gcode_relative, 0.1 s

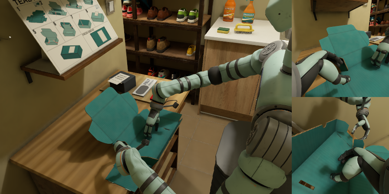R 472 -33 16, 0 0 -100, 17 99 0, 42, tips 13 12 105, 18 67 105, 3 67 105. L 497 145 68, 0 -64 -77, -98 14 -12, 40, tips 13 -13 105, 17 -66 105, 4 -66 106. Base. Camera 118 688 767, 39 -73 -56, -90 -44 -4

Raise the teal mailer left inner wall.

T1 G91 G1 X-0.3 Y0.7 Z0.2 A0.0 B0.0 C0.0 S44.1
T2 G91 G1 X-6.7 Y20.2 Z5.3 A0.5 B-2.9 C-1.9 S39.9
T2 M100 (index) 0.9 0.1 0.0
